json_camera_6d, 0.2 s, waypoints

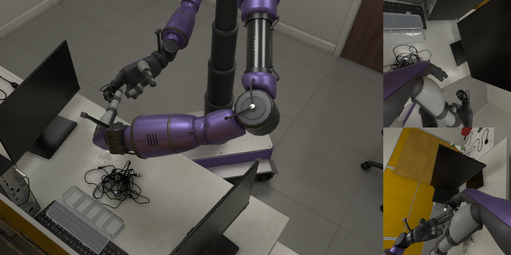R -260 -162 1723, 0 63 -78, -95 25 20, 168, tips 26 -19 216, 42 188 216, 11 184 219, -17 71 115, -37 68 105. L -329 -63 1637, -1 -66 75, 44 -68 -59, 168, tips 26 19 216, 42 -183 218, 11 -183 220, -18 -70 116, -37 -68 105. Camera 2286, 2 -63 -78
{"right": {"position": [-0.260, -0.162, 1.723], "rotation": [-0.326, -0.734, -0.596, -0.945, 0.254, 0.204], "gripper": 0.168, "thumb": [0.026, -0.019, 0.216], "index": [0.042, 0.188, 0.216], "middle": [0.011, 0.184, 0.219], "ring": [-0.017, 0.071, 0.115], "little": [-0.037, 0.068, 0.105]}, "left": {"position": [-0.329, -0.063, 1.637], "rotation": [-0.898, -0.327, -0.294, 0.440, -0.679, -0.588], "gripper": 0.168, "thumb": [0.026, 0.019, 0.216], "index": [0.042, -0.183, 0.218], "middle": [0.011, -0.183, 0.220], "ring": [-0.018, -0.070, 0.116], "little": [-0.037, -0.068, 0.105]}}

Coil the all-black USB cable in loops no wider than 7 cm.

{"right": {"position": [-0.260, -0.163, 1.723], "rotation": [-0.325, -0.734, -0.596, -0.946, 0.254, 0.203], "gripper": 0.168, "thumb": [0.026, -0.019, 0.216], "index": [0.043, 0.191, 0.214], "middle": [0.010, 0.184, 0.220], "ring": [-0.018, 0.070, 0.115], "little": [-0.037, 0.069, 0.104]}, "left": {"position": [-0.329, -0.063, 1.637], "rotation": [-0.898, -0.327, -0.294, 0.440, -0.679, -0.588], "gripper": 0.168, "thumb": [0.026, 0.019, 0.216], "index": [0.042, -0.183, 0.218], "middle": [0.011, -0.183, 0.220], "ring": [-0.018, -0.070, 0.116], "little": [-0.037, -0.069, 0.105]}}
